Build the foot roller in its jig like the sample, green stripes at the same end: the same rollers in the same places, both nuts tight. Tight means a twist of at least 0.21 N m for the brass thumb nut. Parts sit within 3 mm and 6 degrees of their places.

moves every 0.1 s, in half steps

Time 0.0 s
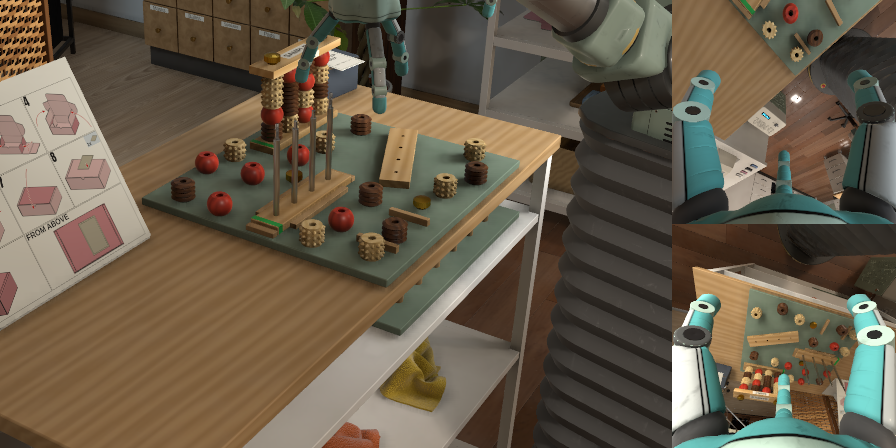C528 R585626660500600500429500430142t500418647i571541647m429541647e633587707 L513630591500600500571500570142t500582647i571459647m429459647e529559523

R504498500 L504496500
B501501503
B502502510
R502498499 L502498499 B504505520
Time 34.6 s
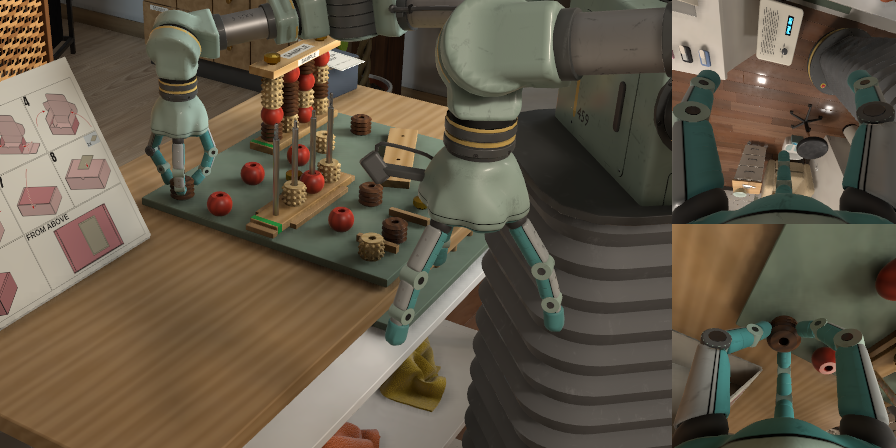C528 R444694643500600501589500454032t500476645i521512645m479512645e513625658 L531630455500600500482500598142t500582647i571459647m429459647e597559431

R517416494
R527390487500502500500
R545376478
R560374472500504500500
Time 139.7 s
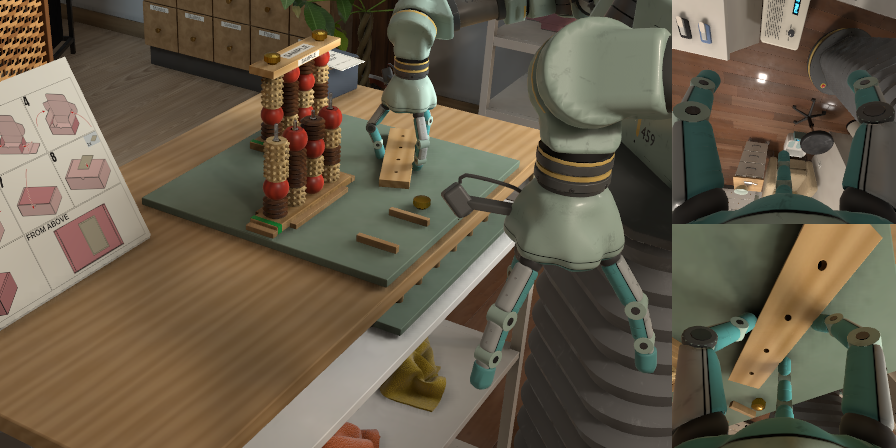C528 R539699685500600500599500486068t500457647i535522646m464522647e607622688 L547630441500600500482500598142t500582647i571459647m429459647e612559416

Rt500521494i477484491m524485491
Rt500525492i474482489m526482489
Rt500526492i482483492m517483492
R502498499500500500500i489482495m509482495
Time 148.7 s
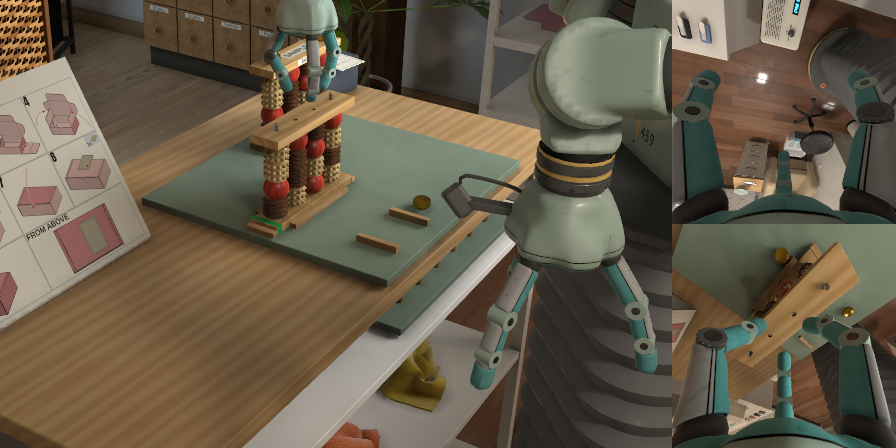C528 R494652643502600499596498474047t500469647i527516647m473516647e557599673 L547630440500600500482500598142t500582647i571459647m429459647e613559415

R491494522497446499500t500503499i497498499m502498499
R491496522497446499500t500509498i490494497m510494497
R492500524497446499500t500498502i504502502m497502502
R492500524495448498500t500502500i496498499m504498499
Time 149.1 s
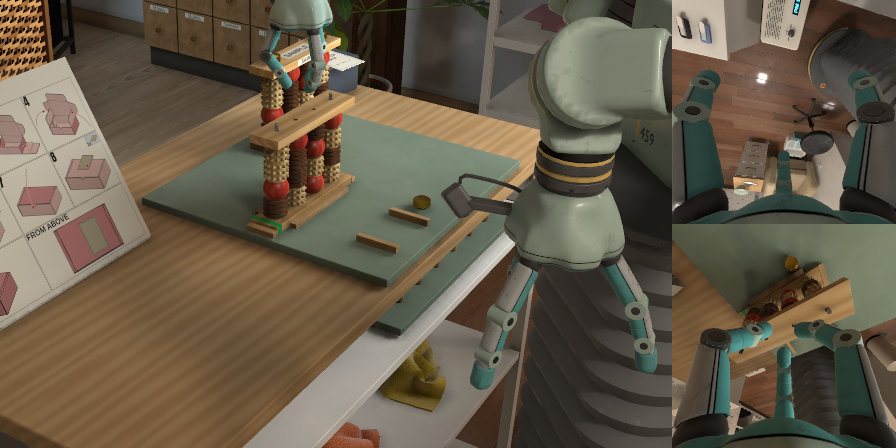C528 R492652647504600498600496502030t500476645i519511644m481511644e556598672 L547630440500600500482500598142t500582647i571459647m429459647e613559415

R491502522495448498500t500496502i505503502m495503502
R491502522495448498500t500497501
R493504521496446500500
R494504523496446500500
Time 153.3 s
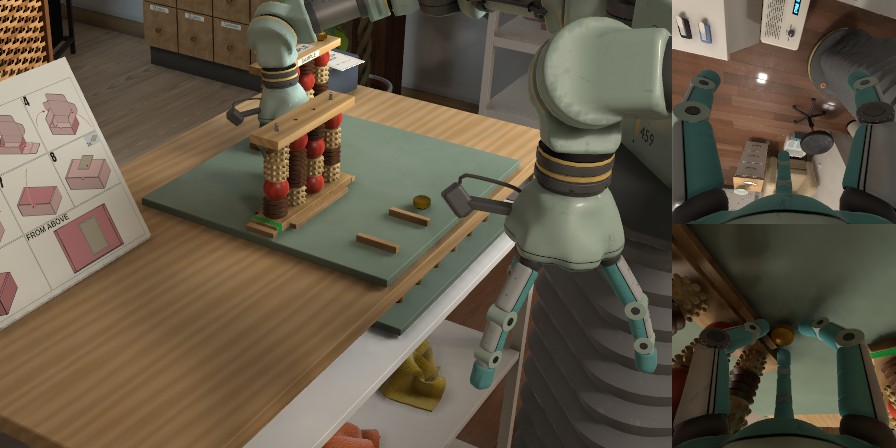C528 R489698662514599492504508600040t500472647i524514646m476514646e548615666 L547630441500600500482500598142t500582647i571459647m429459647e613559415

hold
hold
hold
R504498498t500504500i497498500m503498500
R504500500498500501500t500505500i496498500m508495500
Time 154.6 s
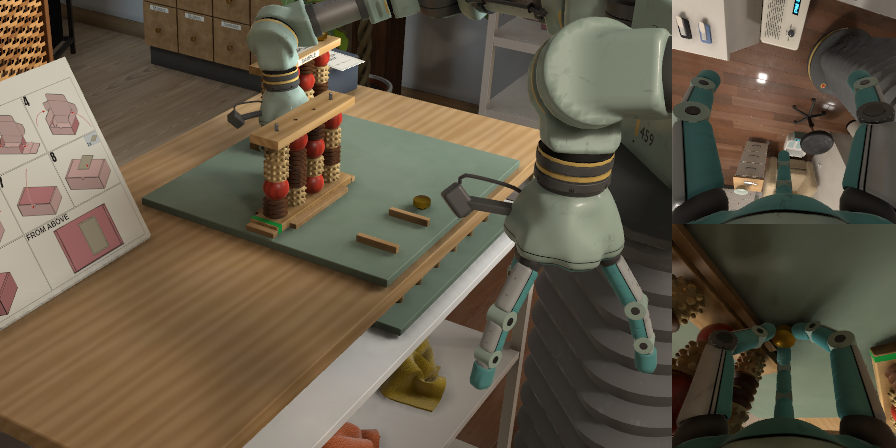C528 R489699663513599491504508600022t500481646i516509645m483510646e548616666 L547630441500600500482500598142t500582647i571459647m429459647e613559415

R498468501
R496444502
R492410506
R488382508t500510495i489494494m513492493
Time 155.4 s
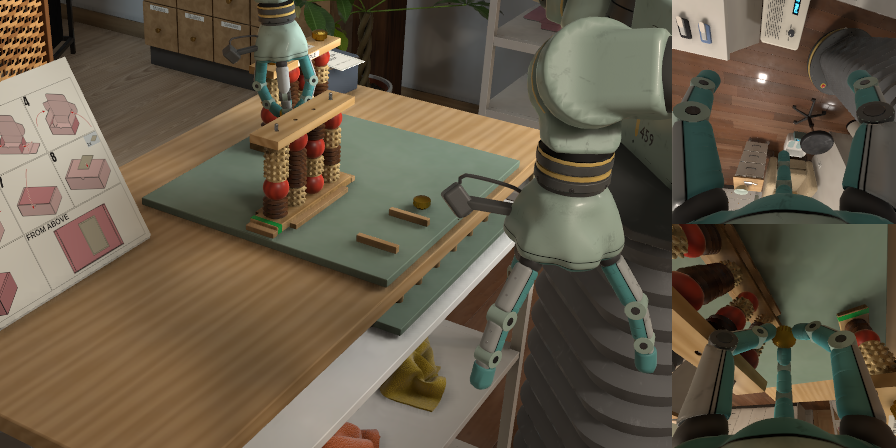C528 R487669664513599492496508600022t500481645i516510645m484510646e550603668 L547630441500600500482500598142t500582647i571459647m429459647e613559415

R530396487501454502500
R536416487501452502500t500514493
R539434485502450499500
R538446483502450499500
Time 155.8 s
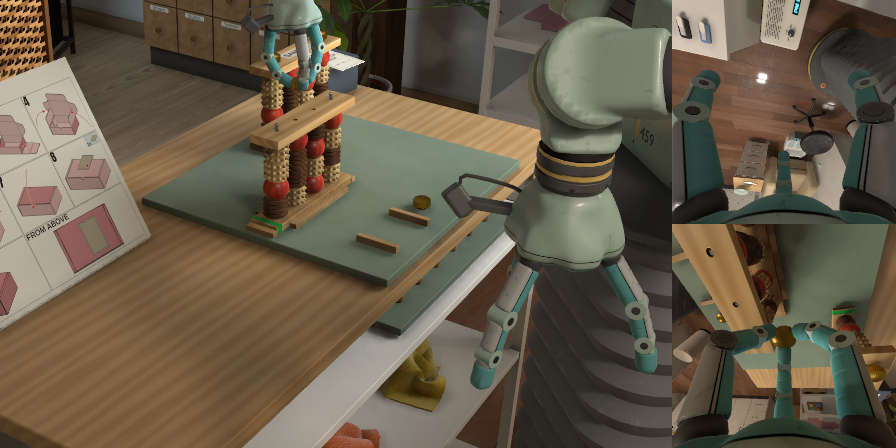C528 R491657663513599496473507596022t500481645i516510645m484510646e554596671 L548630441500600500482500598142t500582647i571459647m429459647e613559416

R540456482502450499500
R540462482500450500500
R540472482499450498500
R542480481499450498500m519488488
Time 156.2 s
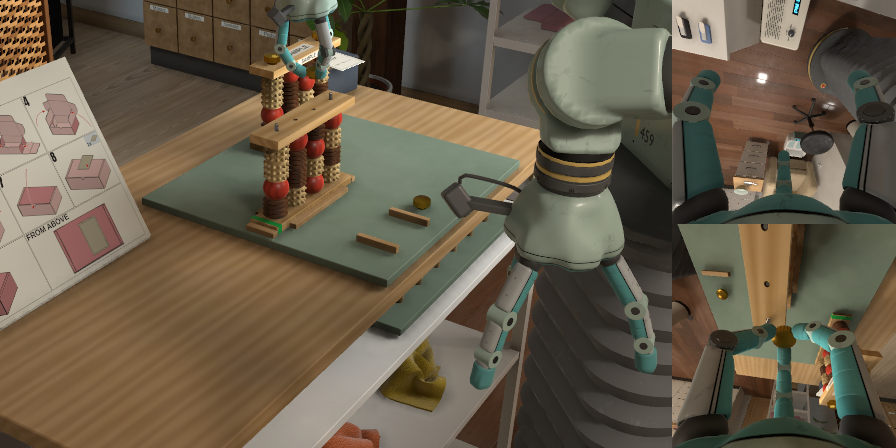C528 R498651660514599501446507584022t500481645i516510645m484510646e559593673 L547630441500600500482500598142t500582647i571459647m429459647e613559416

R542494481501450497500
R540506482501454497500
R531516487501464497500
R521522492
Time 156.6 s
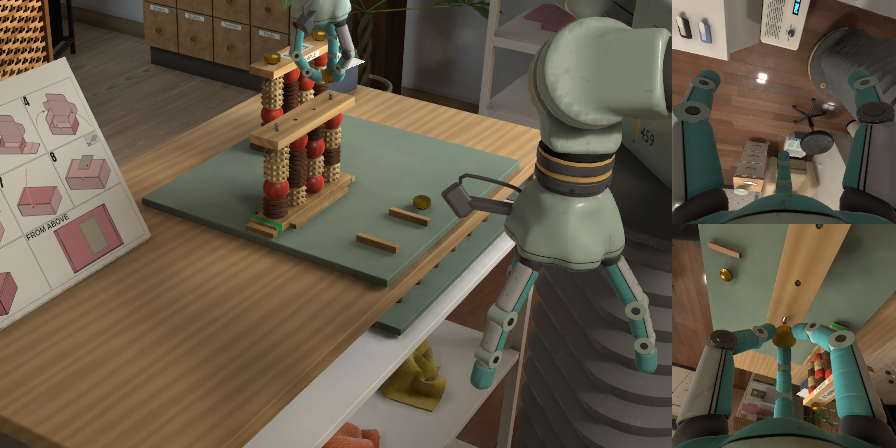C528 R503652658515599504428508569022t500481645i516509645m484510645e562594675 L548630441500600500482500598142t500582647i571459647m429459647e613559416

R511518495499488498500
Rt500512495i485492492m516489491
Rt500509496i488493494m513491493
hold
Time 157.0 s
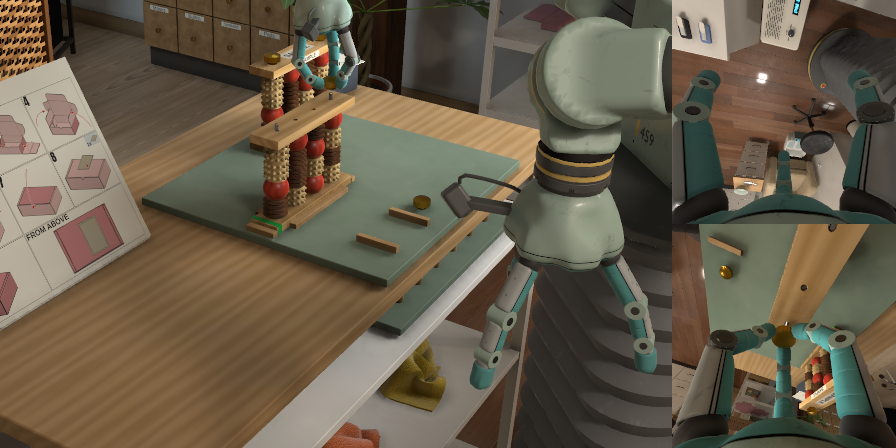C528 R504654658515599505426508566022t500481646i516509645m484509645e563595676 L547630441500600500482500598142t500582647i571459647m429459647e613559416

Ri488494494
Rm513492493
hold
R502500499
R500504500503502501500
R500508500
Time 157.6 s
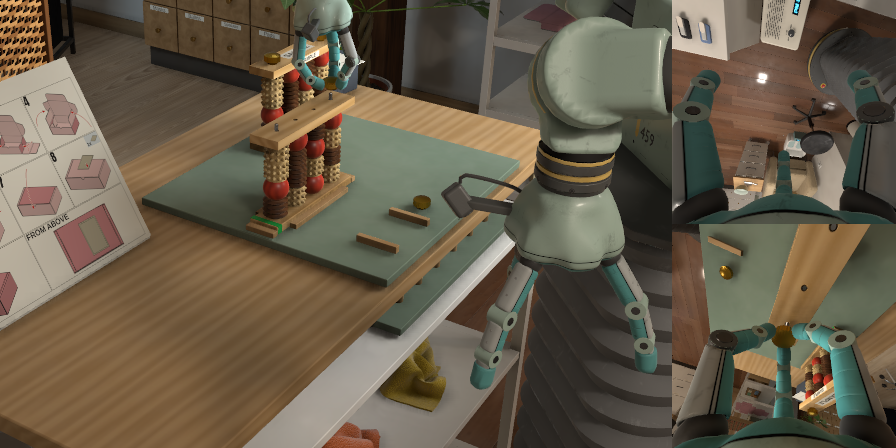C528 R504655657515599504426508566022t500481646i516510645m484509645e563595676 L547630441500600500482500598142t500582647i571459647m429459647e613559416

R502510499
R502510499
R502510499
R502508499
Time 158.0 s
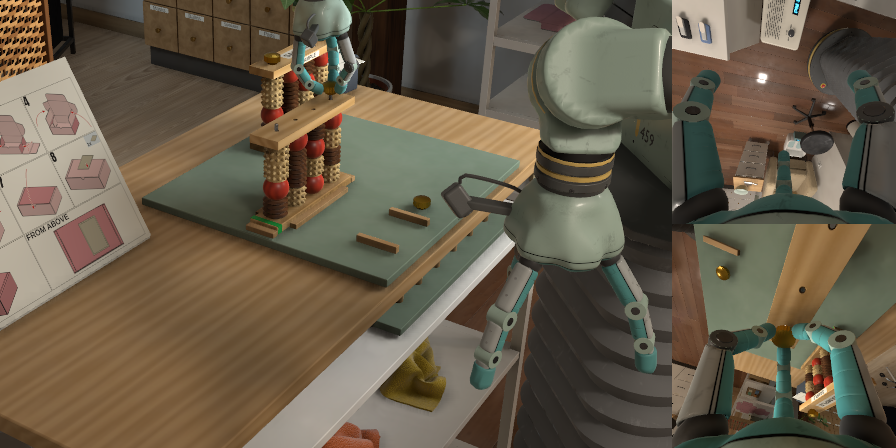C528 R504657658515599506426507567022t500481646i516510645m484509645e562595676 L547630441500600500482500598142t500582647i571459647m429459647e613559416

R502508499
R502508499
R504508498i489493495
R502506499
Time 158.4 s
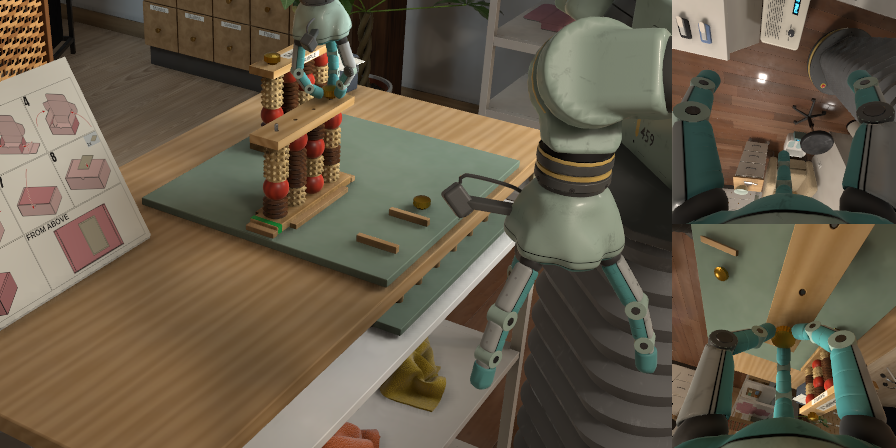C528 R504658658515599505426507567022t500481646i516509645m483509646e562596676 L548630441500600500482500598142t500582647i571459647m429459647e613559416

R502496499t500513494i487492493m516490491
Rm517490490
hold
hold
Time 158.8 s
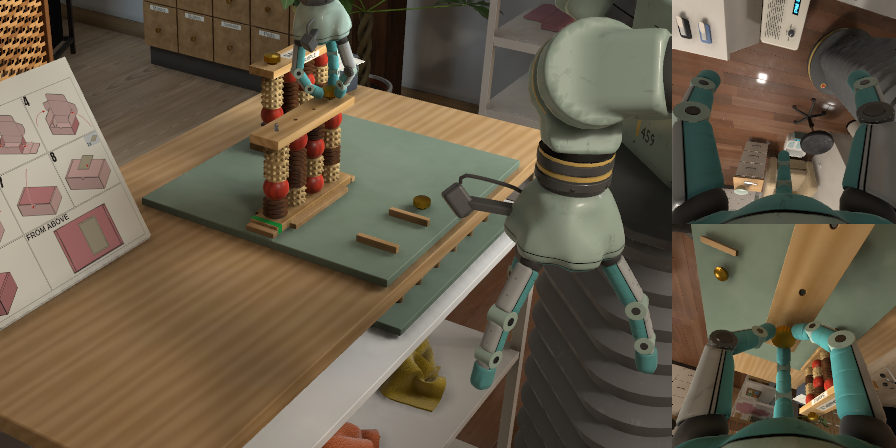C528 R504658658515599505426507567022t500481646i516509645m483509645e562596676 L547630441500600500482500598142t500582647i571459647m429459647e613559416

hold
hold
R504498498499500503500t500508496i491495495m511493494
R504498500498500505500t500502499i498499499m503498499
R504498500496500511500t500499500i501500500m499500500
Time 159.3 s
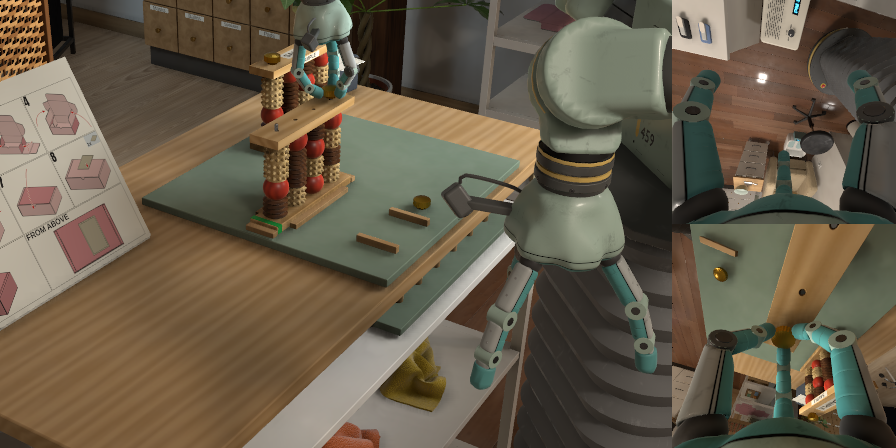C528 R504658658513599505426507567024t500480646i517510645m482510646e563596676 L547630441500600500482500598142t500582647i571459647m429459647e613559416

R505496502493500517500t500498500i502501500m498501500
R507498501493500521500t500497500i503502500m497502500
R507498501491500522500t500497500
R507498501494500519500t500497500i502501500m498502500
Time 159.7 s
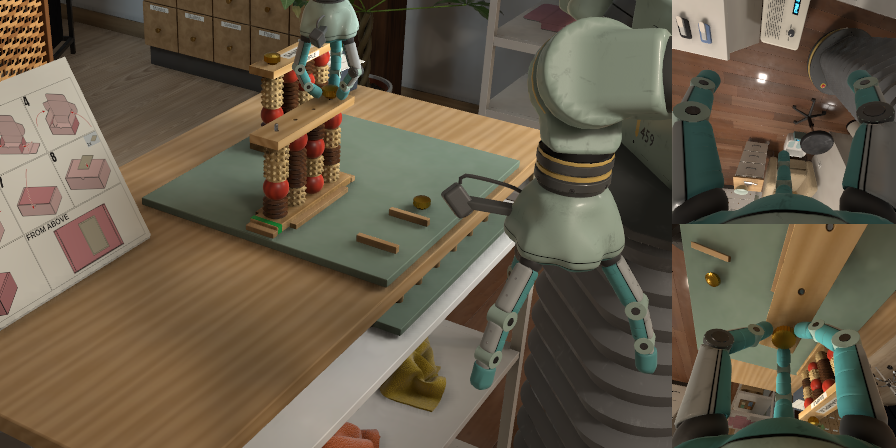C528 R504659658504600502426502567030t500477646i519511645m480511646e568599679 L547630440500600500482500598142t500582647i571459647m429459647e613559416

R504496500t500497500i503501501m498502500
Ri503501501
Rt500498501m498501501
R502498499500500500500i502501501
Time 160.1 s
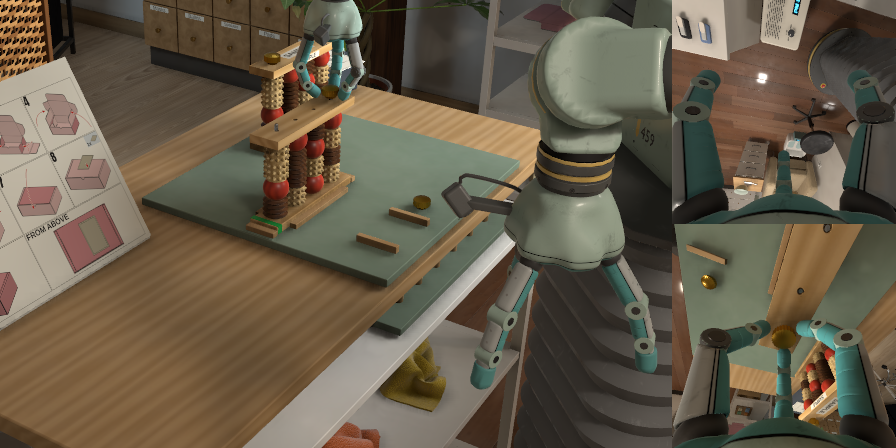C528 R504658658500600500426500567035t500474646i522512646m478513646e571601681 L548630441500600500482500598142t500582647i571459647m429459647e613559416

hold
hold
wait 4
R504498498500504500500t500506500i495498500m505497500
R504498500500516500500
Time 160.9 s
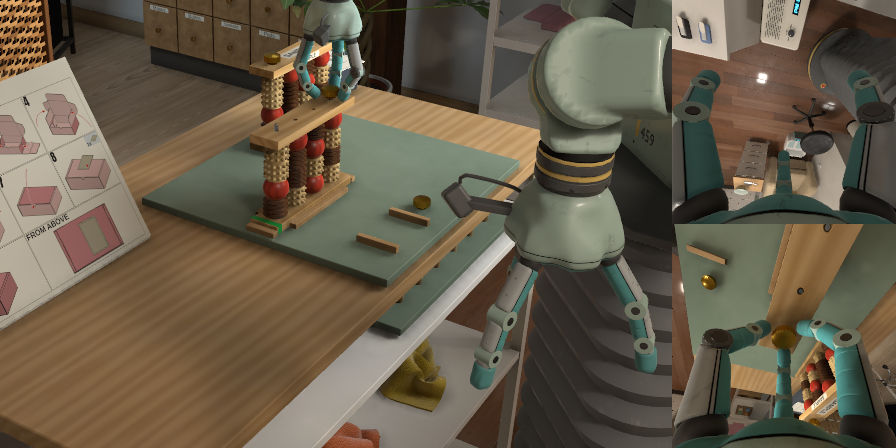C528 R504659658500600500426500567035t500474647i522513647m478513647e571601681 L547630441500600500482500598142t500582647i571459647m429459647e613559416

R504498500500554500500t500506500i495498500m505497500
R503496501500592500500t500501499i499499499m502499499
R502496499500624500500t500506498i493496497m507496497
R502496499500638500500t500510496i487493494m512493494
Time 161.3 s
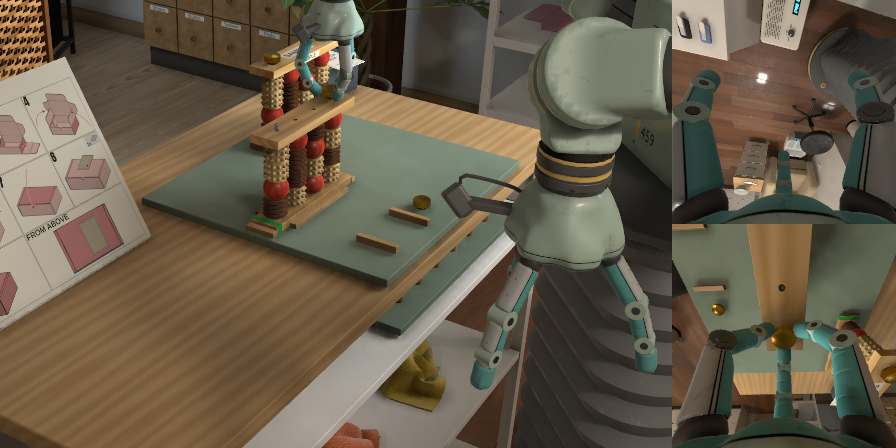C528 R504659658500600500456500590025t500479646i518510646m483510646e571601681 L548630441500600500482500598142t500582647i571459647m429459647e613559416

R502498499500644500500t500512495i485492493m514492493
R502496499500646500500t500512495m513491493
R503496501500646500500t500511495
R503496501500646500500m512492493
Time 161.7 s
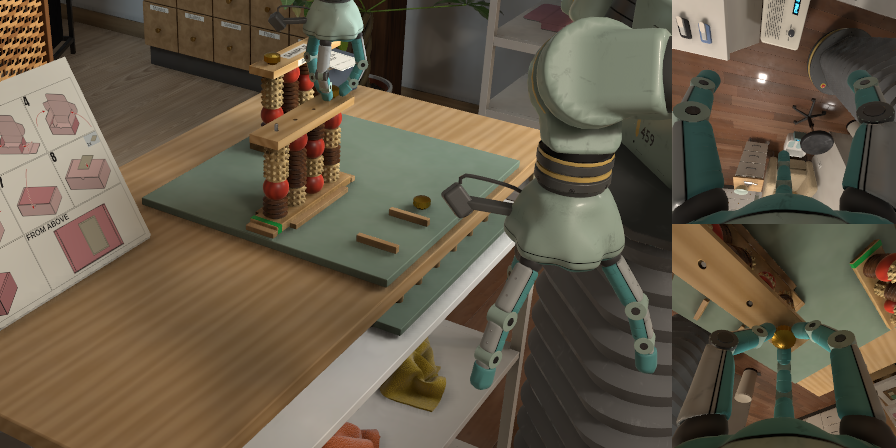C528 R504659658500600500540500592022t500481646i517509646m484509646e571603681 L547630440500600500482500598142t500582647i571459647m429459647e613559416

R503496501500646500500e494496496
R503496501499648498500
R503496501500648500500t500512495i486493493m514491493
R503498501500648500500t500514494i484492492m515490492
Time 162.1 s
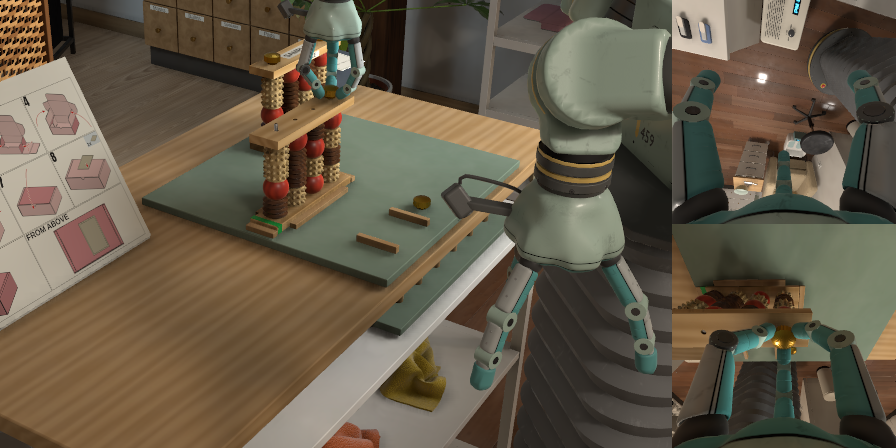C528 R504659658500600500593501537022t500481646i517509646m484509646e571603681 L547630440500600500482500598142t500582647i571459647m429459647e613559416

R503496501500648500500m515490491
R504498500499646498500t500513494
R503496501499646498500i486493492m515491491
R503496501501648497500
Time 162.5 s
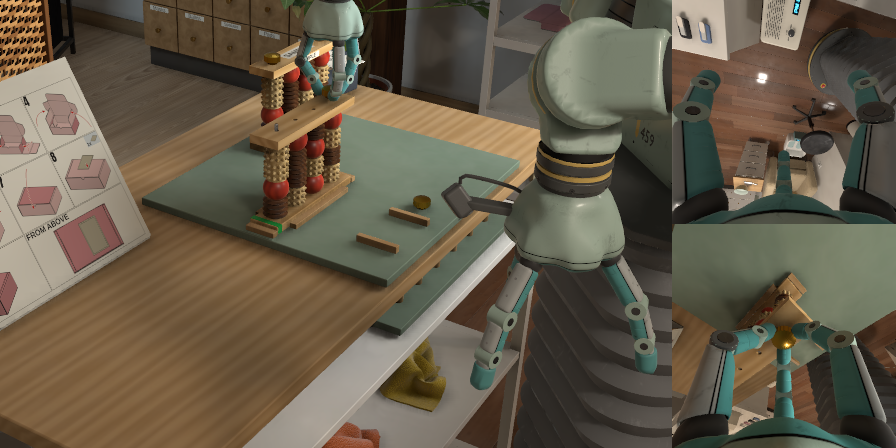C528 R504659658500600499596500471022t500481646i516509646m484509646e571604681 L547630440500600500482500598142t500582647i571459647m429459647e613559416

R503496501501648497500
R503496501502648499500t500512495i487493494m515491492
R504496500500646500500
R504496500500646500500t500512494i486492493m515490491e496498497
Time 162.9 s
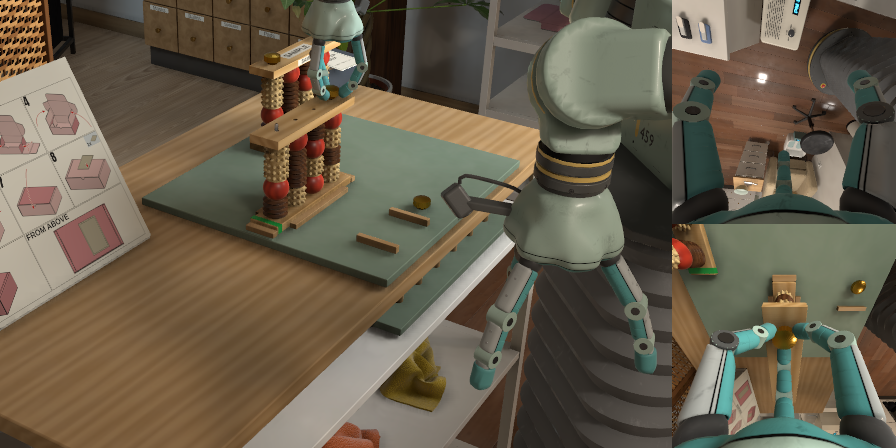C528 R504659658500600500539500408022t500481646i516510646m484509646e571605681 L547630440500600500482500598142t500582647i571459647m429459647e613559416

R504498500500648500500
R504496500500648500500t500511495i487492493m514491492
R504496500499648498500t500510495
R504496500499646498500m514490492
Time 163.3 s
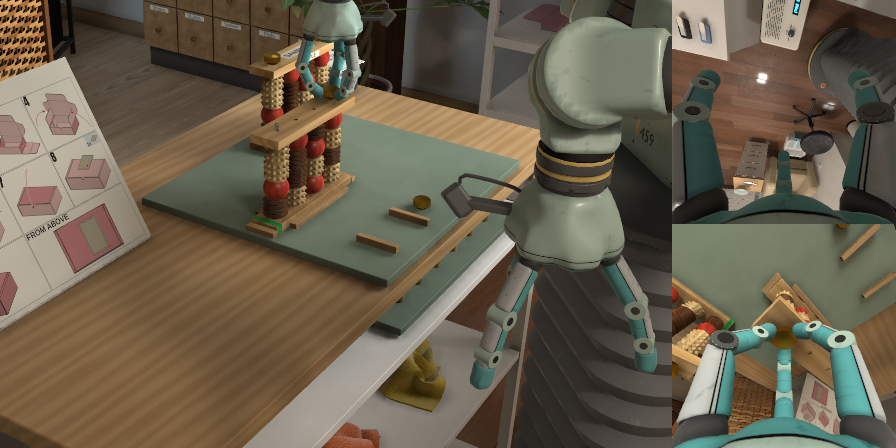C528 R504659658500600500462499407022t500482646i517510646m484510646e571605681 L547630441500600500482500598142t500582647i571459647m429459647e613559416

R504496500499648498500
R504496498500648500500
R504496498500648500500t500511495i486492492m515490491
R504496498500640500500
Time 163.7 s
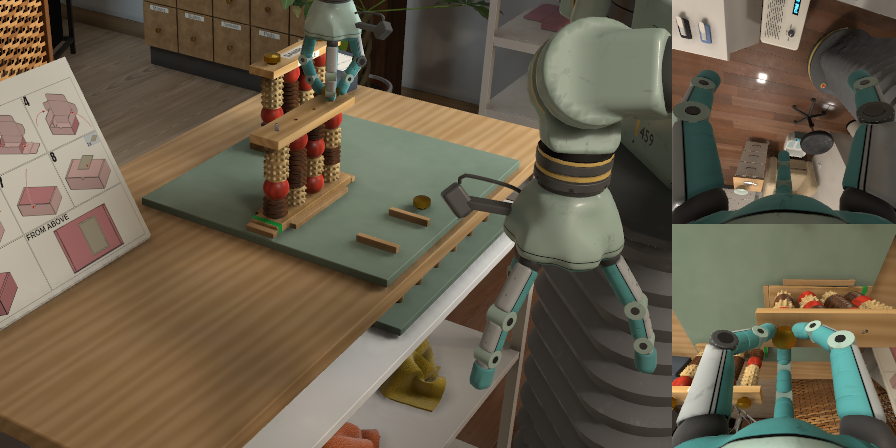C528 R504659658500600500412499452022t500481646i517510646m484510646e571606681 L547630441500600500482500598142t500582647i571459647m429459647e613559416

R504496498500604500500
Rt500512495i484492492m515489491
hold
Rt500512494
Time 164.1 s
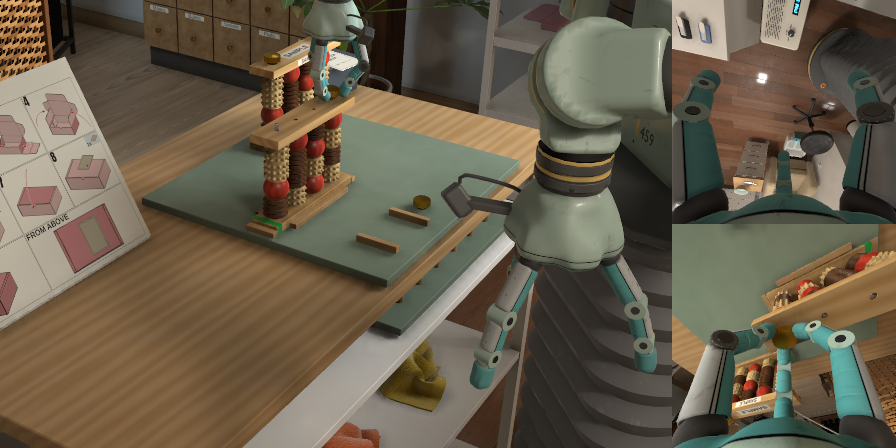C528 R504659658499600500400499495022t500481646i517510646m484509646e571606681 L547630441500600500482500598142t500582647i571459647m429459647e613559416

hold
hold
R502496499500498500500t500509496i488493494m511492493
R502494499500486500500t500503499i496498498m504497498
R504494498500448500500t500499500i501500500m499500500e494492496
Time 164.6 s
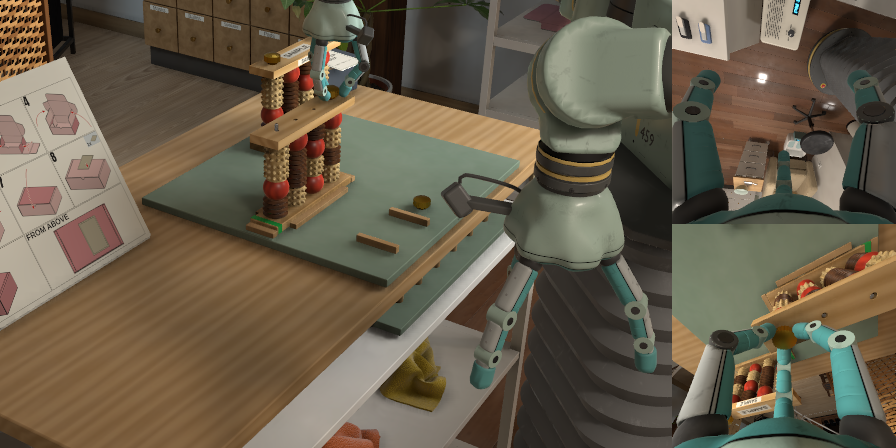C528 R504659658500600500400500494023t500481646i517510646m484509646e571606681 L547630441500600500482500598142t500582647i571459647m429459647e613559416

R504494498500404500500t500498500i502501500m498501500
R504494498500370500500t500497500i503501500m498502500
R502496499500354500500t500497500i503501500m498502500
R502498499500348500500i502501500
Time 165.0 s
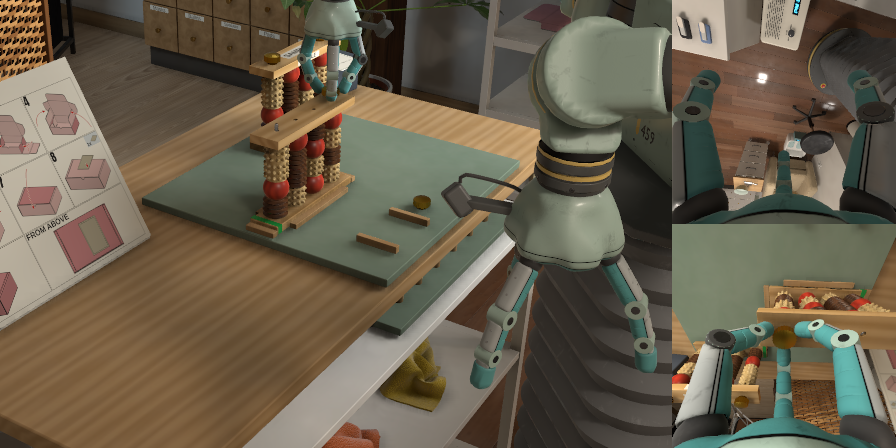C528 R504659658500600500419500441029t500477646i520512646m481511646e571605681 L547630441500600500482500598142t500582647i571459647m429459647e613558415

R501498497501346502500t500498500
R501496497501344502500i501500500m498501500
R502496499501344502500t500498500e498490496
R503496501500344500500i501500500
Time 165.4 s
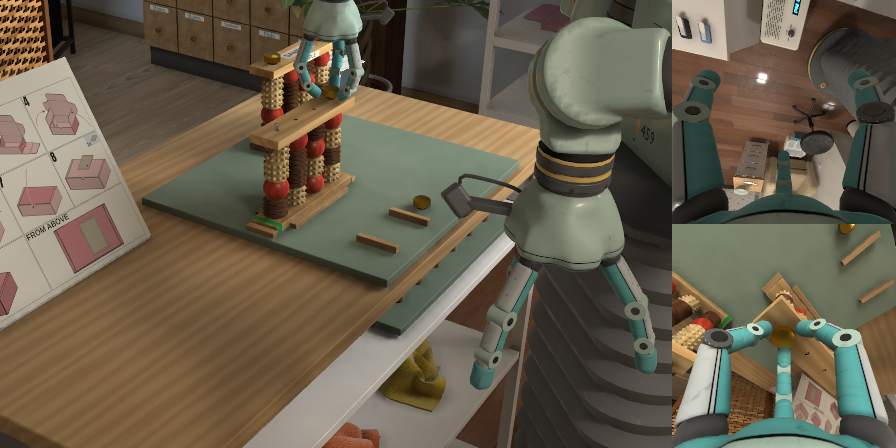C528 R504659658500600500488500401033t500475646i521512646m479512646e571605681 L547630441500600500482500598142t500582647i571459647m429459647e613558415

R504496498500344500500
R504496498500344500500i501501500
R504498498500342500500
R502498499498342501500
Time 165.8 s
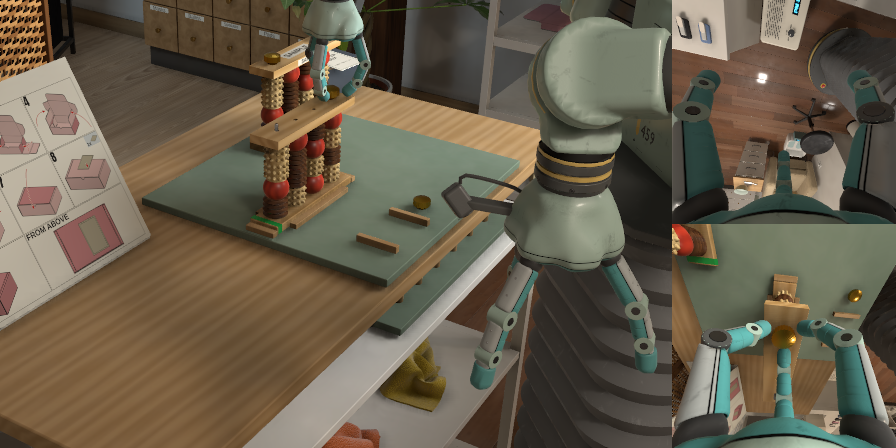C528 R504658658500600500557500418035t500474646i522513646m478512646e571604681 L548630441500600500482500598142t500582647i571459647m429459647e613559415

R502498499498344501500
R502496499499344503500
R502496499501344502500
R504496498501344502500e498488496
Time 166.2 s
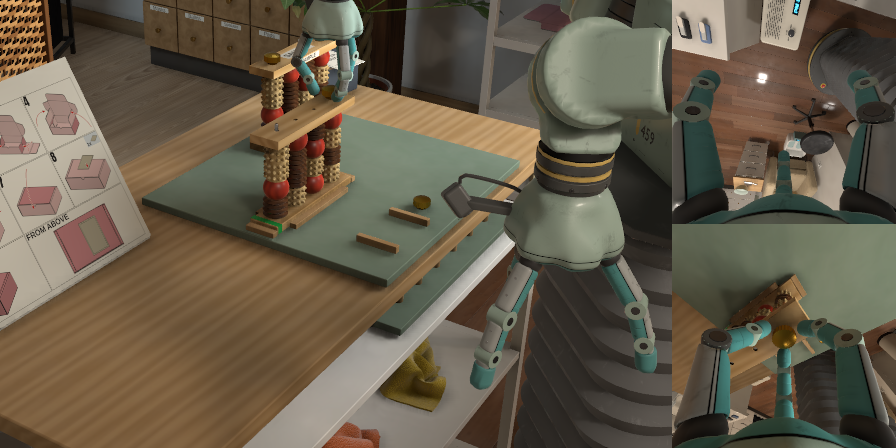C528 R504659658500600499599500487035t500474646i522513646m478512646e571604681 L547630441500600500482500598142t500582647i571459647m429459647e613559415

R503496501501344502500
R502496499500344500500
R503496501500344500500
R504498498500344500500
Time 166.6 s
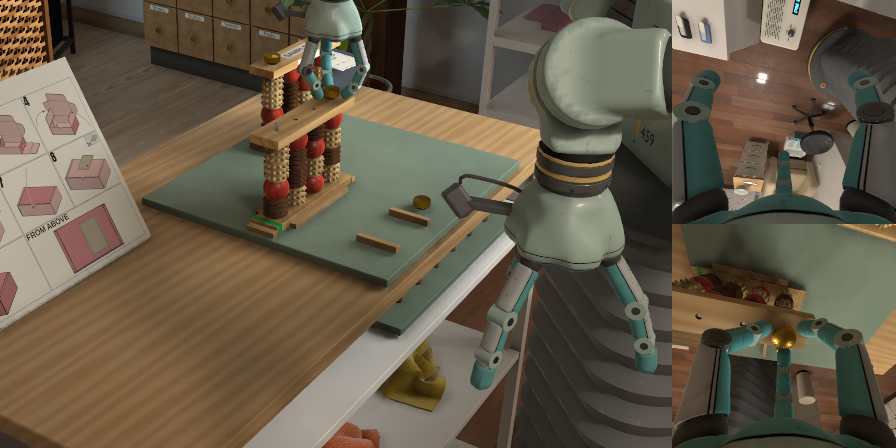C528 R504658658500600500570500572035t500474646i522513646m478512646e571602681 L548630441500600500482500598142t500582647i571459647m429459647e613559416

R504498498498344501500
R504498498498344501500
R503498501498344501500
R503496501501344502500
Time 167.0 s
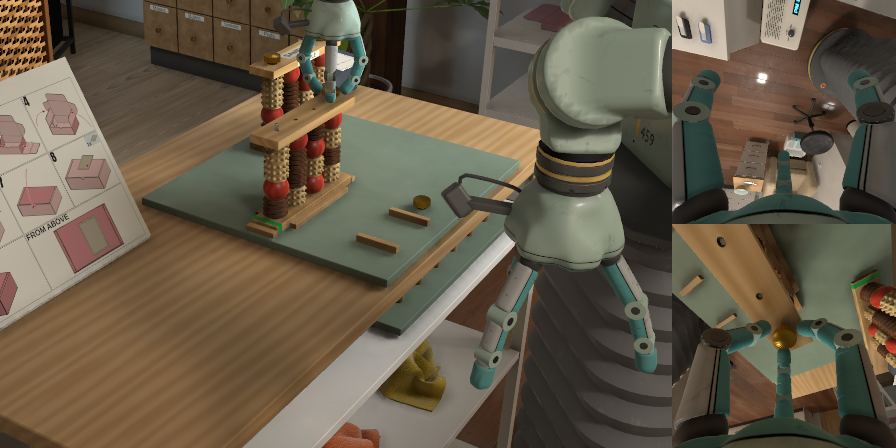C528 R504659658500600499494501600035t500474646i522513646m478512646e571602681 L547630441500600500482500598142t500582647i571459647m429459647e613559416

R503496501501344502500e496490497
R502496499501342502500
R502496499500350500500
R504498498500390500500
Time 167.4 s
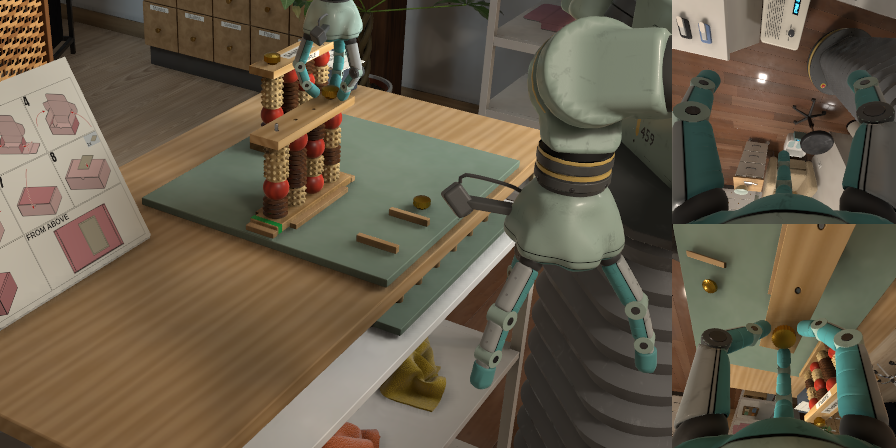C528 R504658658500600500423500563035t500474646i522513646m478512646e571601681 L547630441500600500482500598142t500582647i571459647m429459647e613559416

R504498498500434500500
hold
hold
hold
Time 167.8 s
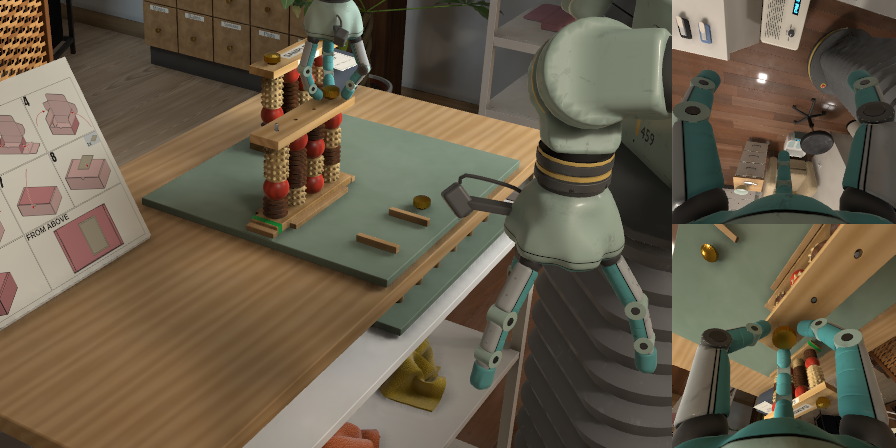C528 R504659658500600500408500539035t500474646i522513646m478512646e571601681 L547630441500600500482500598142t500582647i571459647m429459647e613559416

hold
R502496499500506500500t500503500i497498500m503499500
R502496499500518500500t500504500i496498500m503498500
R502496499500558500500t500504500i496498500m503498500
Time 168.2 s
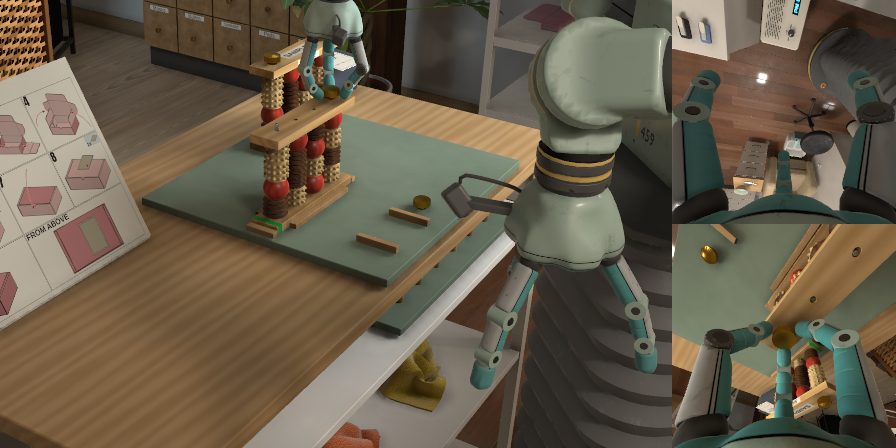C528 R504659658500600500410500543029t500477646i520512646m481511646e571601681 L547630441500600500482500598142t500582647i571459647m429459647e613559415

R502498499500598500500t500504500i496498500m503498500
R503498501500630500500t500502500i499499500m501499500
R504498500500646500500t500506498i492495497m508495497
R504496500500652500500t500514493i482490490m518489490e496496497
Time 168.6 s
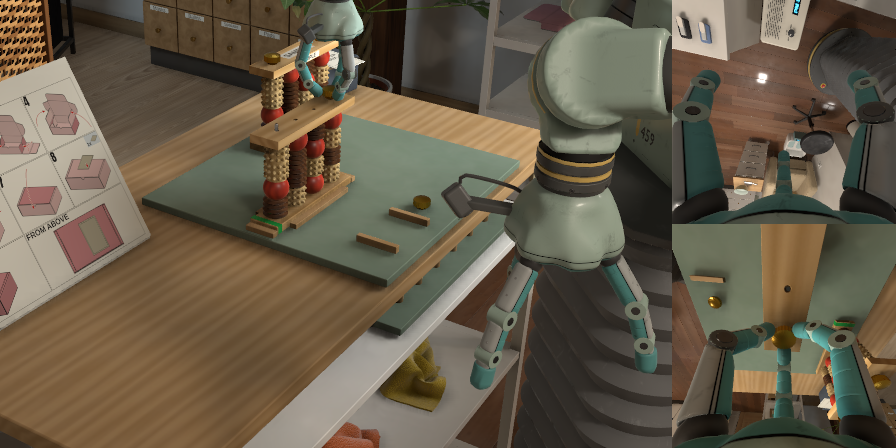C528 R504659658500600500455500589023t500480646i517509646m483510646e571602681 L547630441500600500482500598142t500582647i571459647m429459647e613559415

R504496498500656500500t500519490i476487485m524486485
R502496499500656500500t500517491i478489486m520487487
R502496499500656500500t500515492i479490487m518488488
R502496499500656500500t500515493i479490488m518488489
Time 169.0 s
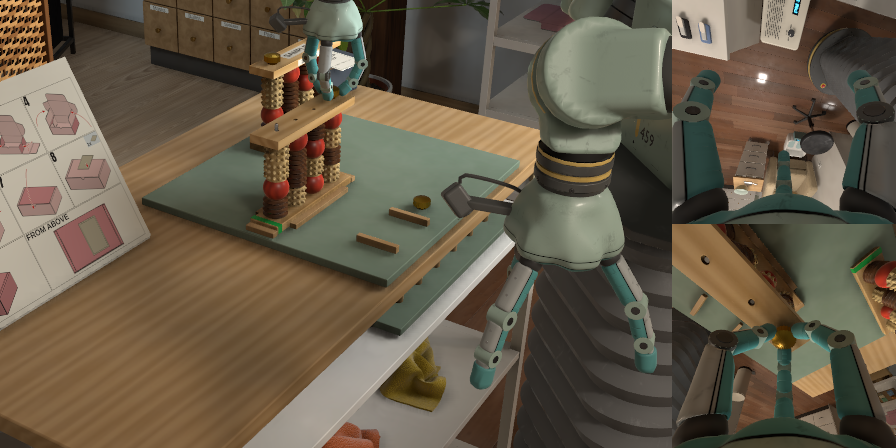C528 R504659658500600500525500597021t500481645i517509645m484510645e571602681 L547630441500600500482500598142t500582647i571459647m429459647e613559416

R502496499500656500500
R502496499500656500500
R502496499500656500500
R504496498500656500500i480491489m518488489
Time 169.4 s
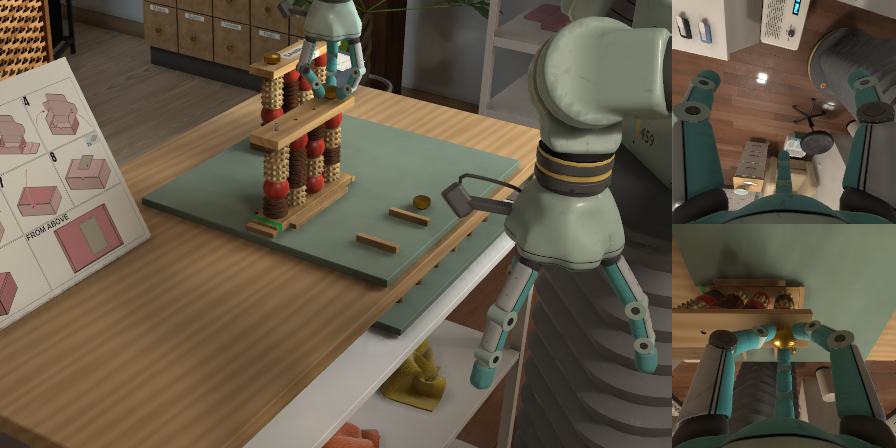C528 R504659658500600500593500538021t500481645i516509645m484510645e571603681 L547630441500600500482500598142t500582647i571459647m429459647e613559416

R504496498499656498500
R504496498499656498500
R502496499499656498500
R502496499502656499500e494498496
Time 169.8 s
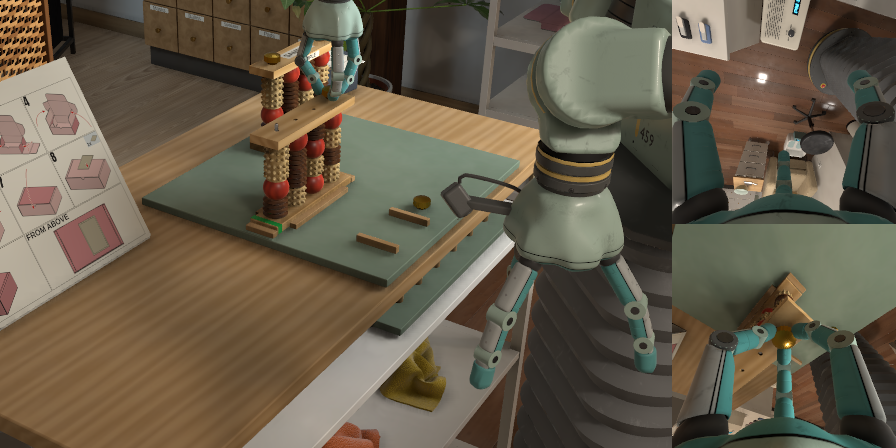C528 R504659658500600499591500457021t500481645i516509645m484509645e571604681 L547630441500600500482500598142t500582647i571459647m429459647e613559416

R504496498502656499500
R504496498502656499500
R504496498500656500500
R502496499500656500500
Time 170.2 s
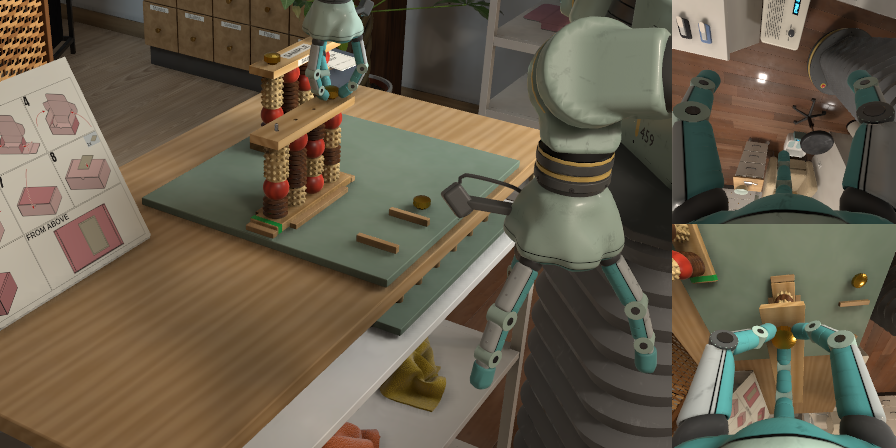C528 R504659658500600500530500405021t500481645i516509645m484509645e571604681 L547630441500600500482500598142t500582647i571459647m429459647e613559416

R502496499500656500500t500514493i481491489m517489489
R502496499500656500500
R504496498500656500500
R504496498500656500500e496500497
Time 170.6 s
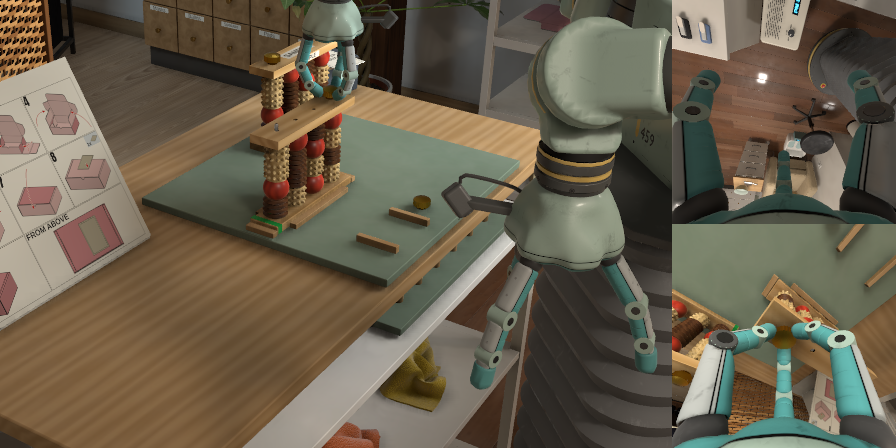C528 R504659658500600500450500413021t500481645i516509645m484509645e571605681 L547630441500600500482500598142t500582647i571459647m429459647e613559416

R502496499500656500500
R502494499500656500500m518488489
R502496499500648500500
R502496499500610500500
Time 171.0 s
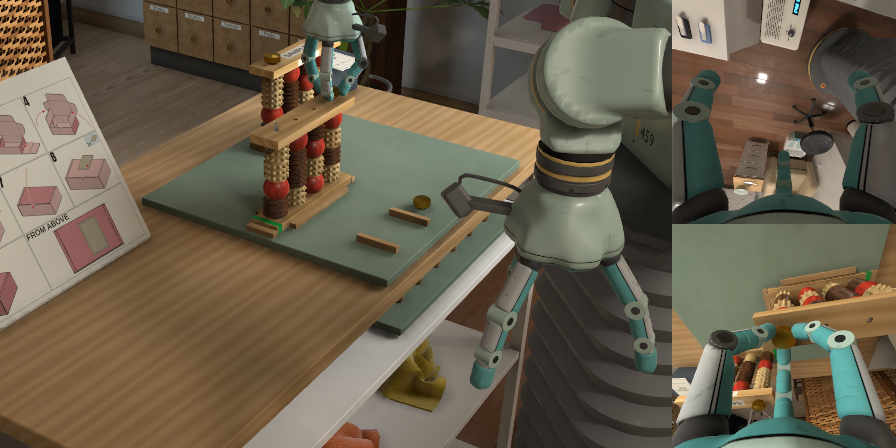C528 R504659658500600500403500476021t500481645i516509645m484509645e571606681 L547630441500600500482500598142t500582647i571459647m429459647e613559416

R502496499500566500500
hold
hold
hold
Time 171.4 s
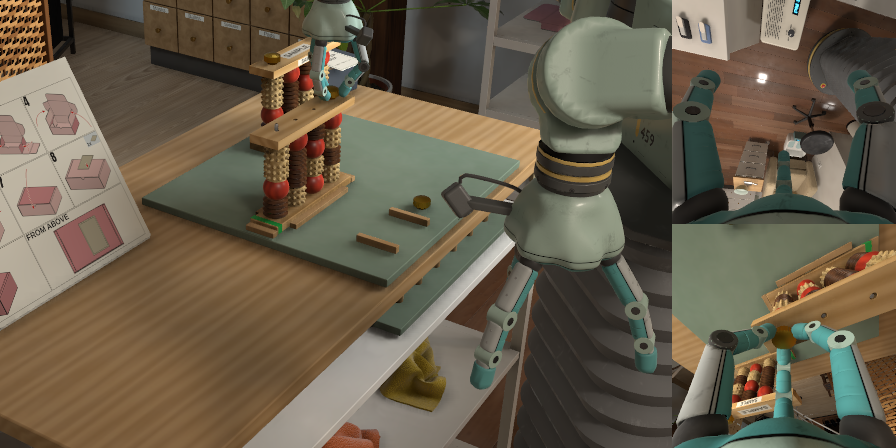C528 R504659658500600500400500496021t500481645i516509645m484509645e570606681 L547630441500600500482500598142t500582647i571459647m429459647e613559416

hold
R504494498498496501500t500511495i485493492m514491492
R504494498498486501500t500504499i495497498m505497498
R504494498500448500500t500499500i501500500m499500500
R504494498500406500500t500498500i502501500m499501500
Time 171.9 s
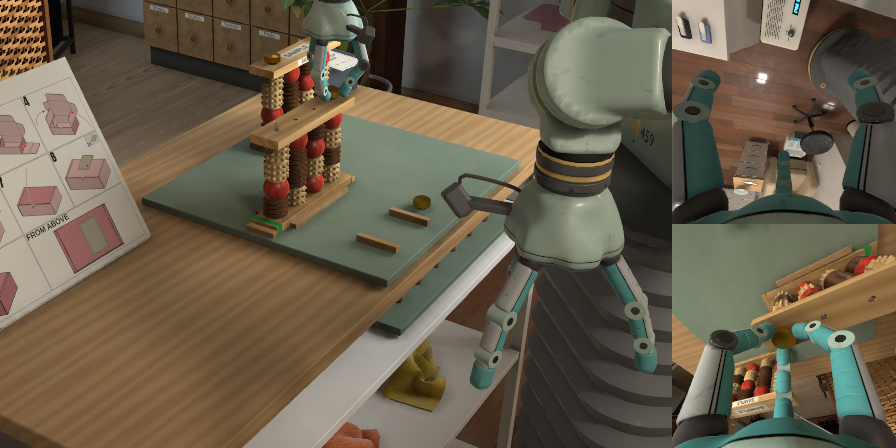C528 R504659658500600499400500492023t500480646i517510646m483509646e571606681 L547630441500600500482500598142t500582647i571459647m429459647e613559416

R504496498500370500500t500497500i503501500m498502500
R502496499501354502500t500497500i503501500m498502500e498490496
R502496499501346502500
R502496499501344502500t500498500i502501500m498501500
